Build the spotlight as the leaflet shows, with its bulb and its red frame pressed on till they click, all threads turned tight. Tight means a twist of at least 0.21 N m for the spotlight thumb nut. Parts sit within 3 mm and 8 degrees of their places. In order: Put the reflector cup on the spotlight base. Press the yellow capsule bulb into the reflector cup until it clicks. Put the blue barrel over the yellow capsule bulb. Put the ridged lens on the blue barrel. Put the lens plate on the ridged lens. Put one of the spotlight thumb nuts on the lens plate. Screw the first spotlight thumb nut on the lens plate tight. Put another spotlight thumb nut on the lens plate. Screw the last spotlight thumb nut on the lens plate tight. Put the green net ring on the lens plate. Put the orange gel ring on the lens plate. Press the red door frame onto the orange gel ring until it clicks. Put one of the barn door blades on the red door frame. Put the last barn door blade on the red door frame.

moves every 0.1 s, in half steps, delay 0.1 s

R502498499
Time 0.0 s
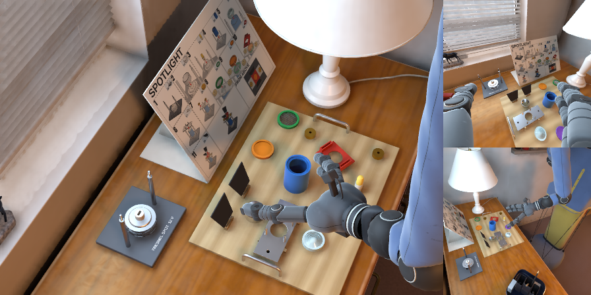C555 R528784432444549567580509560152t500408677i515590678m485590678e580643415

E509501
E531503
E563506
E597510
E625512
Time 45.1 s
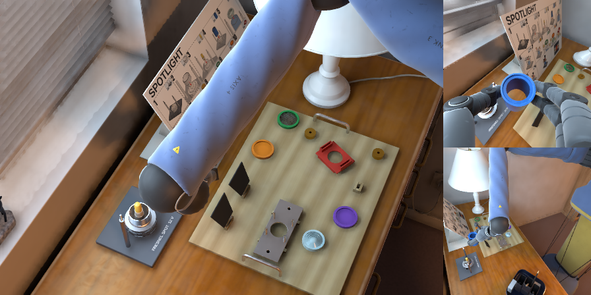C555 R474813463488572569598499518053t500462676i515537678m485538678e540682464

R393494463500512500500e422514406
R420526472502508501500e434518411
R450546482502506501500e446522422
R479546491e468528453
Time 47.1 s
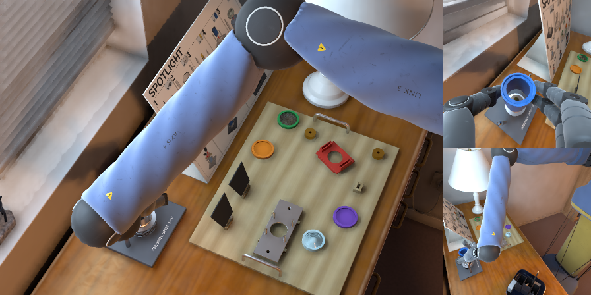C555 R448822456496572570600499507053t500462676i515537678m485538678e520687438

R504536498500500500500
R502534497
R502534497
R502534497
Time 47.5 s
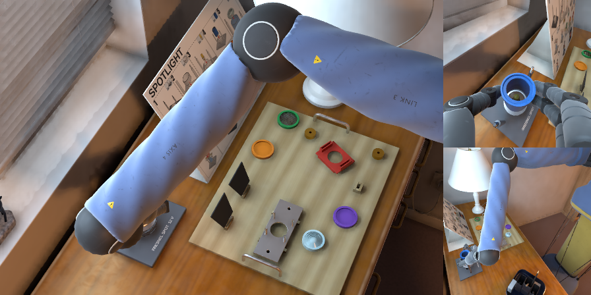C555 R449830456496572569600499507053t500462676i515537678m485538678e519693437

R501528498
R502524497
R502518497
R501512498
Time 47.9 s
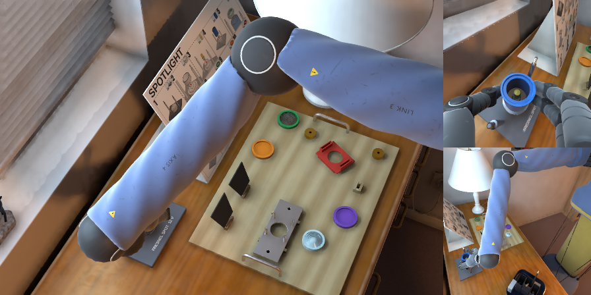C555 R449837456496572569600499507053t500462676i515537678m485538678e518699435

hold
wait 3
R501498496t500504499i500497499m500496499
Rt500501500i500499500m500500501
Rt500498500i500502500m500502500
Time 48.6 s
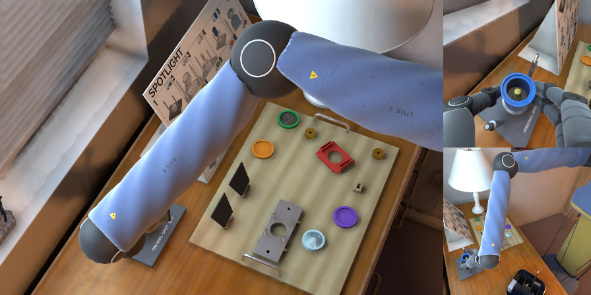C555 R449839456496572569600499507053t500462676i515537678m485538678e518700435

Rt500497500i500503500m500503500
Rt500496500i500504500m500504500
Rt500495500i500505500m500504500
Ri500503500
Rt500498500m500502499
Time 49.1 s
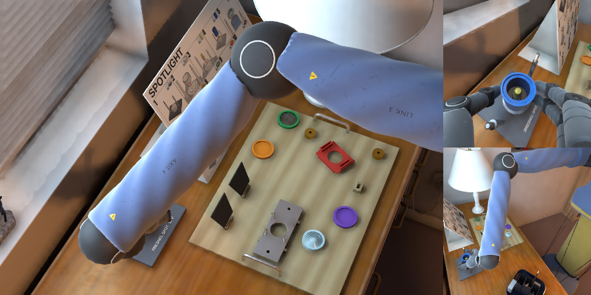C555 R448839456496572569600499507062t500457676i515541678m485542679e518700435

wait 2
R501484498
R504468498499502502500e503476507
R514446497496512514500
R528436497493524529500
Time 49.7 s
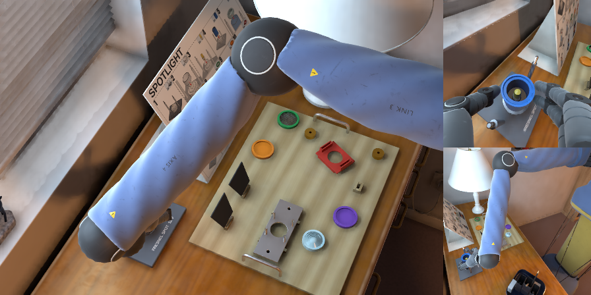C555 R449836456495572569600499507065t500455676i515543678m485544678e518698435

R548450496487540546500
R561466494480554561500t500502500i500498500m500497500
R569484493475562567500t500503500m500498500
R569494493473564566500t500502500m500497500
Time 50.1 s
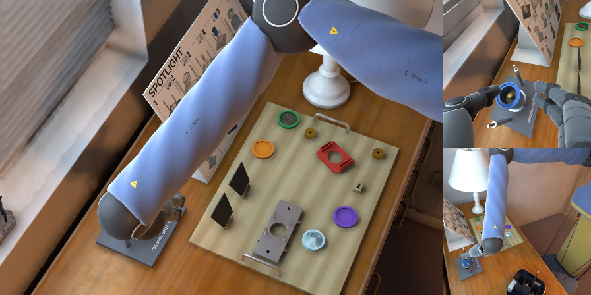C555 R457827455490576564593530480065t500456676i515543678m485543678e529689451

R570502491470564564500t500503500i500498500
R568504492468566563500t500501500i500499500m500499500e590518590
R570508491466568559500e593524580
R570510491463568557500t500499500e604530582
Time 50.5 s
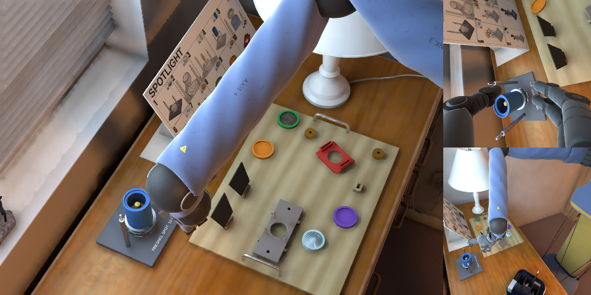C555 R470827453481581556558555440060t500458677i515541678m485541678e546691470

R572512492461568556500
R571512494461568553500
R569510493457568551500
R569510493456568550500e637540565
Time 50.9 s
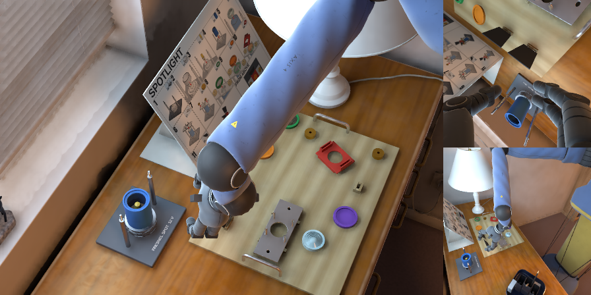C555 R486830452470584544490543410061t500458677i515541678m485541678e568698486

R570512491453568546500e643540560
R570512491452568545500e650538555
R570512491448570543500e657538548
R572512492447570542500e663534539
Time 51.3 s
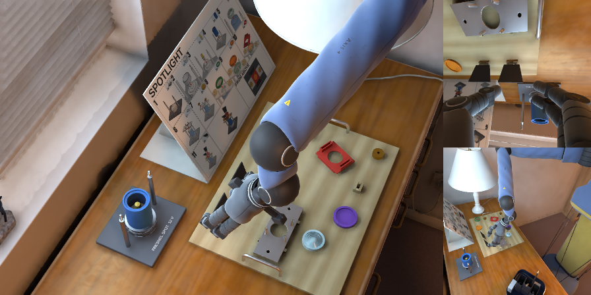C555 R498832450462585535443508418061t500458677i515541678m485541678e595706498

R569510493443568539500e663526528
R569512493443566537500
R569510493441566536500
R572512492439566532500
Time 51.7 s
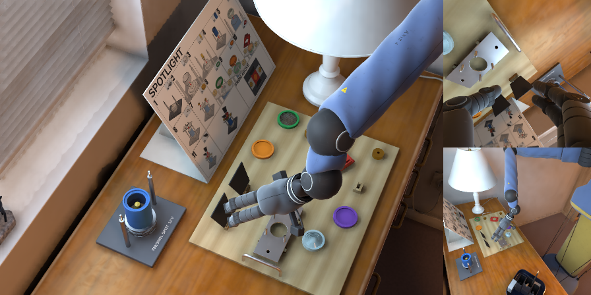C555 R512835448452584524415463462061t500458677i515541678m485541678e625712503

R571512494435566529500
R569514493434564528500e626496494
R569516493433562526500e611490491
R570518491431562525500e598488490
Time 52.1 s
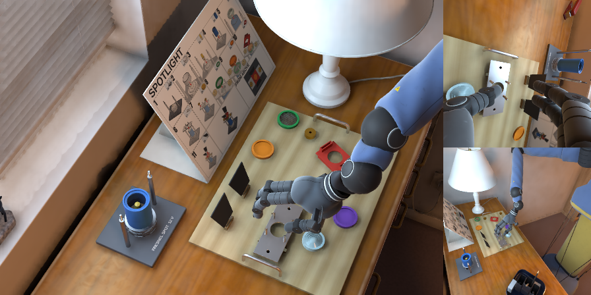C555 R528838447442581511426442534061t500458677i515541678m485541678e652713504

R569520493429562521500
R569526493430558519500
R561532494438550514500
R549538494449540512500
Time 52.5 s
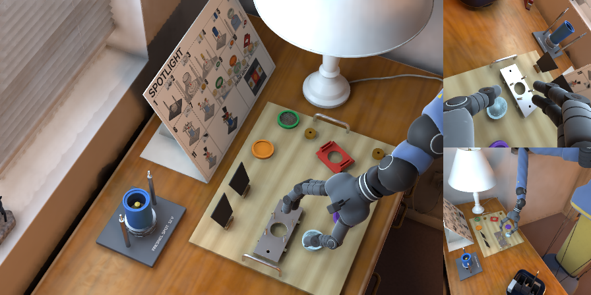C555 R542842445434575500461465585061t500458677i515541678m485541678e669711501

R528538497470522506500
R511532498
R502518497499500502500
hold
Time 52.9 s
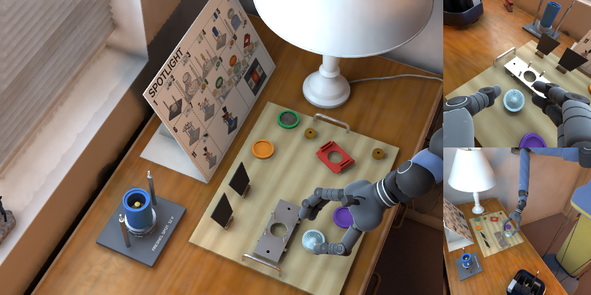C555 R548849444430571495479486597061t500458677i515541678m485541678e672714500

R502498497
hold
hold
R501504498
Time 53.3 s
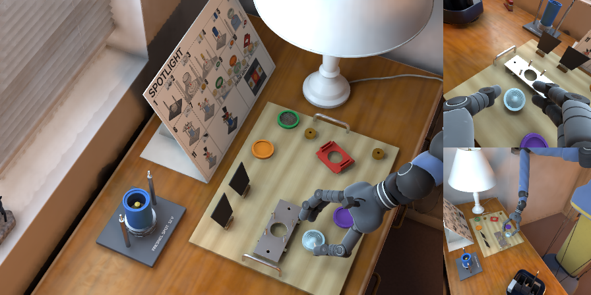C555 R548851444429571495479486597061t500458677i515541678m485541678e671714500

R501512498
R502520497
R501524498
R501522498
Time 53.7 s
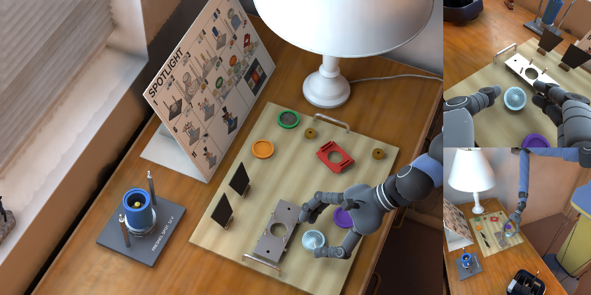C555 R548853444429571495479486597061t500458677i515541678m485541678e670716500

R501516498
R502508497
R501504498t500504500i500496500m500496500
Rt500512500i500488500m500488500
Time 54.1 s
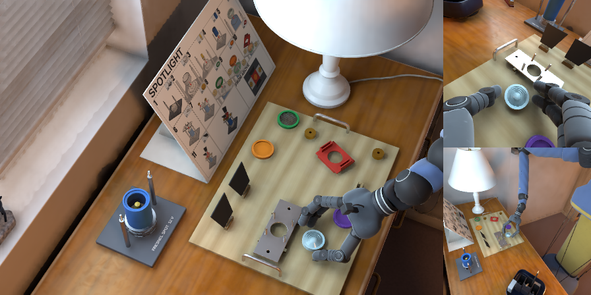C555 R548857444429570495479486597060t500458676i515541678m485541678e668718500

Ri500488500
Rt500507500i500494500m500494500
Rt500500499m500498500
Rt500503499i500499499m500496499
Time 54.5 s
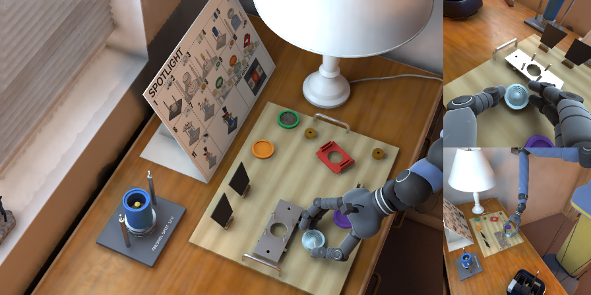C555 R548857444429570495479486597043t500467677i515530678m485534678e668718500

R501500498t500503499
R501496498t500505499i500497499m500494499
R501488498m500493499
R501476498
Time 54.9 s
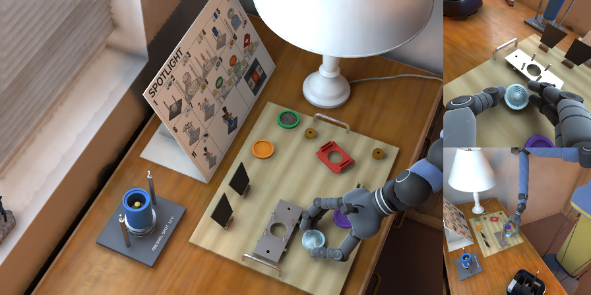C555 R548857444429571495479485597042t500467676i515529677m485534678e668718500

R502468497
R501470496t500505499i500499500
R499478497
R499488497
